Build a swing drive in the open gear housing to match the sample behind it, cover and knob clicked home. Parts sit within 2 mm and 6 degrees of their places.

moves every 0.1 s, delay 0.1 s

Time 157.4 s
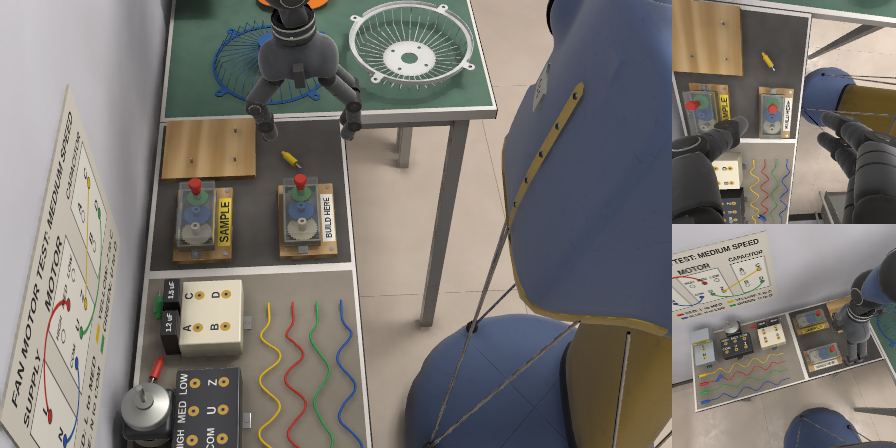C552 R492725475507600500600493506095t500440677i515558678m485558678e510590570

R515480504
R512486503
R509491502
R506495501
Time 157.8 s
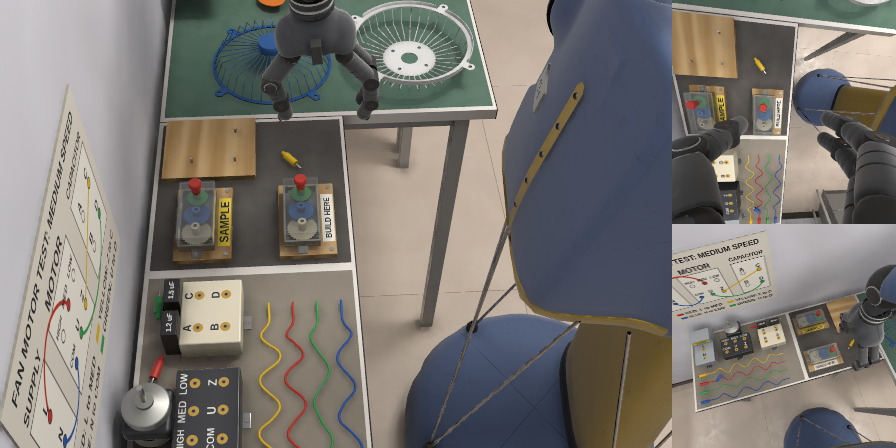C552 R498718477508600500600492506095t500440677i515558678m485558678e517586574

hold
hold
R501499498
hold
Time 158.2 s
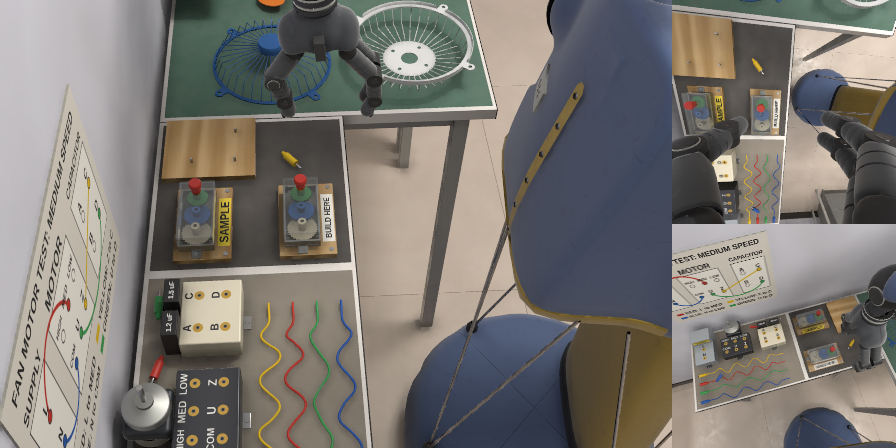C552 R499717478508600500599492506095t500440677i515558678m485558678e518586575

hold
hold
hold
hold
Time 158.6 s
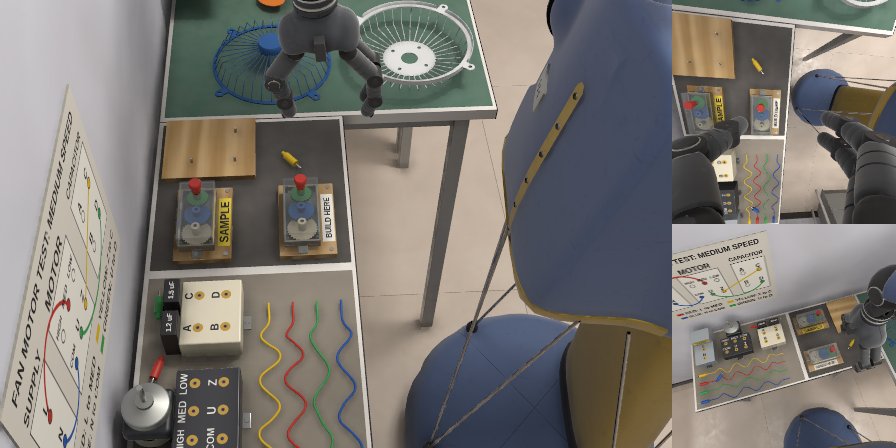C552 R499717478508600501599492506095t500440677i515558678m485558678e518586575

done
